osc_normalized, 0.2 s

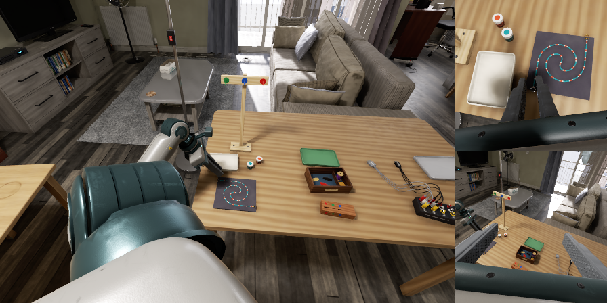R 606 -40 1283, 24 91 -35, 97 -26 0, 128. L 362 569 767, 48 -17 -86, -34 -94 0, 19. Camera 97 72 1399, 38 62 -68, 85 -53 0

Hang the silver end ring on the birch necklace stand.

[0.000, 0.000, 0.000, 0.000, 0.000, 0.000, -1.00, 0.000, 0.001, -0.091, 0.000, 0.000, 0.000, 0.70]
